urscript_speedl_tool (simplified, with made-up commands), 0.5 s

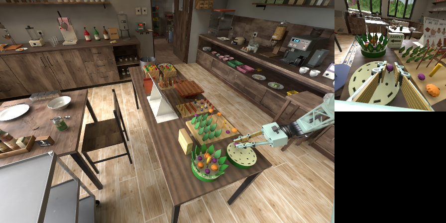R 467 729 546, -89 46 2, 3 0 100, 26. Base. Camera 788, 0 64 77, 100 0 0

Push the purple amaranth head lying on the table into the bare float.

speedl(in_tool([-0.027, 0.001, 0.013, 0.00, 0.00, 0.00]), a=5)
rq_move(220)
set_base([0.000, 0.000, 0.000])
